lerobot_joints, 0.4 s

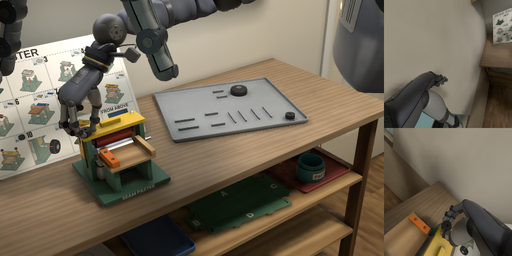R joints 64 29 -76 73 75 -48 -12, 635 -85 150, 0 0 -100, 63 78 0, 17, tips 15 30 124, 24 61 125, 6 65 125, -10 42 57, -22 41 51. L joints 10 83 36 112 87 -101 18, 397 464 515, 0 0 -100, -100 0 0, 96, tips 15 12 123, 21 -106 124, 4 -106 125, -13 -107 122, -28 -104 102. Torso joints 812. Base. Camera 282 738 619, 12 -87 -48, -99 -12 -4
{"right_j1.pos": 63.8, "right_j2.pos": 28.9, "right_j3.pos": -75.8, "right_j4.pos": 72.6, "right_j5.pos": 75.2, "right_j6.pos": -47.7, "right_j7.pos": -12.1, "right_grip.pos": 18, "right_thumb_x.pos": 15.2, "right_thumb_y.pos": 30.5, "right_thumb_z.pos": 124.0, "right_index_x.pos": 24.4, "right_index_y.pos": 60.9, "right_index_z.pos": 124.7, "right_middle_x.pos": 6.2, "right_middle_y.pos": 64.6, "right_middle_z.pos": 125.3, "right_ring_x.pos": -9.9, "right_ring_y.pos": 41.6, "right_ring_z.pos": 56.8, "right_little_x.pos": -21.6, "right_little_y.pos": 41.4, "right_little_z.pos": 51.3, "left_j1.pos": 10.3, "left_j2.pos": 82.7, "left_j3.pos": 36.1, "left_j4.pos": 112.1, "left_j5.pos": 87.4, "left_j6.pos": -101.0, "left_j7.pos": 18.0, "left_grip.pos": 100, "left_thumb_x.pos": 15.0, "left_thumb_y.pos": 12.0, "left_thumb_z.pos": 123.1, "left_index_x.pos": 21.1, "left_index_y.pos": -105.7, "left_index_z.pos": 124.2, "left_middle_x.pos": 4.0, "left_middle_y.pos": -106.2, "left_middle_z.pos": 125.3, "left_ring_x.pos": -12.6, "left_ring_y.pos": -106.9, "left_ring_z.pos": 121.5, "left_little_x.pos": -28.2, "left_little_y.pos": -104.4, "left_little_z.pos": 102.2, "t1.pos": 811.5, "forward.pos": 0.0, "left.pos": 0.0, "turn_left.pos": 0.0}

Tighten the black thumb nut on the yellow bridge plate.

{"right_j1.pos": 63.5, "right_j2.pos": 29.4, "right_j3.pos": -76.6, "right_j4.pos": 75.8, "right_j5.pos": 66.1, "right_j6.pos": -47.3, "right_j7.pos": 2.7, "right_grip.pos": 3, "right_thumb_x.pos": 17.9, "right_thumb_y.pos": 61.5, "right_thumb_z.pos": 111.0, "right_index_x.pos": 21.6, "right_index_y.pos": 48.3, "right_index_z.pos": 119.9, "right_middle_x.pos": 5.4, "right_middle_y.pos": 48.6, "right_middle_z.pos": 117.8, "right_ring_x.pos": -10.2, "right_ring_y.pos": 42.9, "right_ring_z.pos": 55.4, "right_little_x.pos": -21.3, "right_little_y.pos": 41.8, "right_little_z.pos": 50.9, "left_j1.pos": 10.3, "left_j2.pos": 82.8, "left_j3.pos": 36.0, "left_j4.pos": 112.0, "left_j5.pos": 87.4, "left_j6.pos": -100.8, "left_j7.pos": 18.0, "left_grip.pos": 100, "left_thumb_x.pos": 15.0, "left_thumb_y.pos": 12.0, "left_thumb_z.pos": 123.1, "left_index_x.pos": 21.1, "left_index_y.pos": -105.7, "left_index_z.pos": 124.2, "left_middle_x.pos": 4.0, "left_middle_y.pos": -106.2, "left_middle_z.pos": 125.3, "left_ring_x.pos": -12.6, "left_ring_y.pos": -106.9, "left_ring_z.pos": 121.5, "left_little_x.pos": -28.2, "left_little_y.pos": -104.4, "left_little_z.pos": 102.2, "t1.pos": 811.5, "forward.pos": -0.2, "left.pos": 0.0, "turn_left.pos": 0.0}
